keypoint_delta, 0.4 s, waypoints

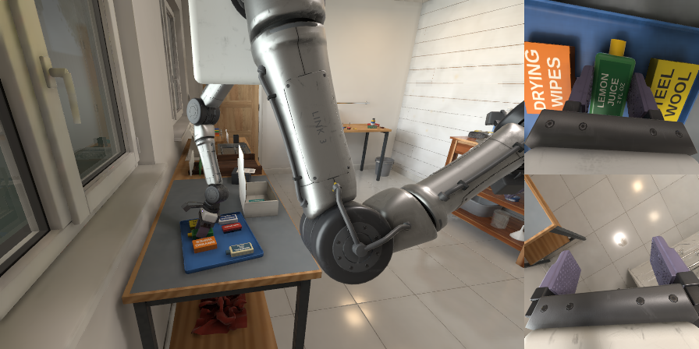R 437 193 458, 21 79 58, 97 -11 -20, 94. L -241 574 865, -40 91 -13, -31 0 95, 46. Base. Camera 605, 1 35 94, 100 -2 0

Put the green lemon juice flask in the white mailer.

R500500500 L577422494501500498496501506 B500500500
